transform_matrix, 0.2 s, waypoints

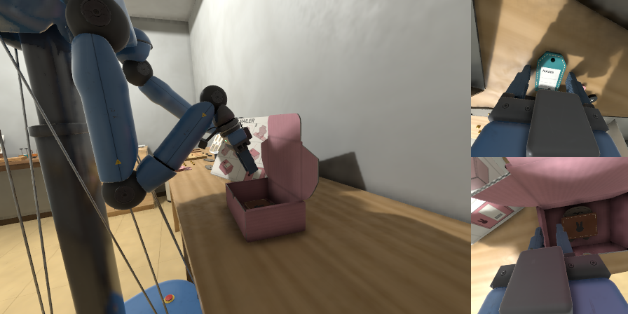R 411 -169 118, 42 -1 -91, 0 -100 0, 28. L 597 533 13, 0 0 -100, 29 -96 0, 73. Base. Camera 219 -757 264, 24 95 -18, 96 -26 -7
right matrix: 0.907 -0.002 0.422 0.411 0.000 -1.000 -0.005 -0.169 0.422 0.005 -0.907 0.118; gripper: 0.028
left matrix: 0.958 0.287 0.002 0.597 0.287 -0.958 -0.002 0.533 0.001 0.003 -1.000 0.013; gripper: 0.073
base: 0.000 0.000 0.000

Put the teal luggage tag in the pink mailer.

left matrix: 0.956 0.294 0.002 0.597 0.294 -0.956 -0.002 0.533 0.001 0.003 -1.000 0.014; gripper: 0.033
